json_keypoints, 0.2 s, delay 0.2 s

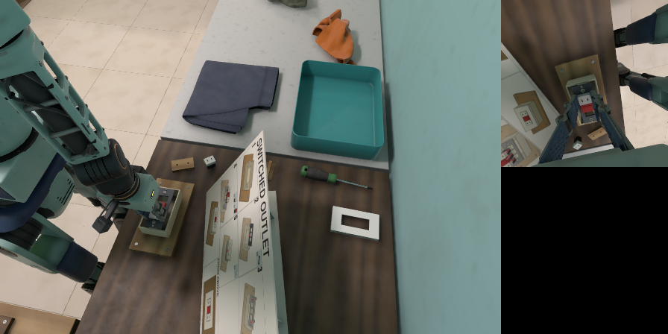R 313 -29 884, 0 15 -99, -100 0 0, 28. Base. Camera 611 -326 1601, -11 54 -83, 98 18 -1
{"arm": {"points": [312.5, -47.0, 1002.2, 336.7, -28.6, 883.7, 289.0, -28.5, 883.5]}, "base": [0.0, 0.0, 0.000]}

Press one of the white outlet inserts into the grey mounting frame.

{"arm": {"points": [312.4, -47.4, 990.2, 331.7, -29.0, 871.6, 293.6, -28.9, 871.6]}, "base": [-0.1, 0.0, 0.000]}
